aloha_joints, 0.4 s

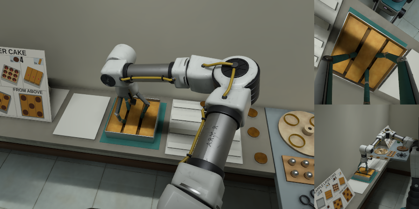R joints 107 25 -108 106 97 -75 -10, 577 -27 844, 0 -1 -100, 4 100 -1, 65, tips 0 -41 199, 32 20 199, -32 20 199. Torso joints 277. Base. Camera 8 -210 1610, 64 9 -77, 11 -99 -2
[1.874, 0.440, -1.890, 1.847, 1.687, -1.308, -0.168, 0.37, 0.000, -0.041, 0.199, 0.032, 0.020, 0.199, -0.032, 0.020, 0.199, 0.277, 0.000, 0.000, 0.000]

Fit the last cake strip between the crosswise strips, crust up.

[1.882, 0.442, -1.882, 1.848, 1.696, -1.318, -0.170, 0.46, 0.000, -0.048, 0.199, 0.040, 0.024, 0.199, -0.040, 0.024, 0.199, 0.277, 0.000, 0.000, 0.000]
